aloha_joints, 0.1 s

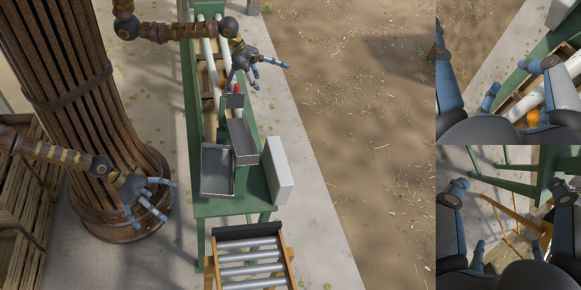R joints 92 28 -145 77 -22 -20 95, 497 -132 13, 59 28 -75, 80 -34 50, 195, tips 0 -110 179, 110 0 179, 0 109 179, -109 0 179. L joints 18 -10 12 112 3 -72 97, 528 508 264, 44 23 -87, 58 -81 8, 63, tips 0 41 178, 146 0 158, 0 -41 179, -146 0 158. Torso joints 651. Camera 1063 -503 1221, -36 50 -78, 79 62 3
[0.314, -0.170, 0.215, 1.954, 0.059, -1.263, 1.691, 0.32, 0.000, 0.041, 0.178, 0.146, 0.000, 0.158, 0.000, -0.041, 0.179, -0.146, 0.000, 0.158, 1.606, 0.494, -2.538, 1.341, -0.389, -0.345, 1.662, 1.00, 0.000, -0.110, 0.179, 0.110, 0.000, 0.179, 0.000, 0.109, 0.179, -0.109, 0.000, 0.179, 0.651]

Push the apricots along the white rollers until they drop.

[0.334, -0.186, 0.243, 1.964, 0.053, -1.261, 1.656, 0.32, 0.000, 0.041, 0.178, 0.146, 0.000, 0.157, 0.000, -0.041, 0.179, -0.146, 0.000, 0.157, 1.606, 0.494, -2.538, 1.341, -0.389, -0.345, 1.662, 1.00, 0.000, -0.110, 0.179, 0.110, 0.000, 0.179, 0.000, 0.109, 0.179, -0.109, 0.000, 0.179, 0.651]
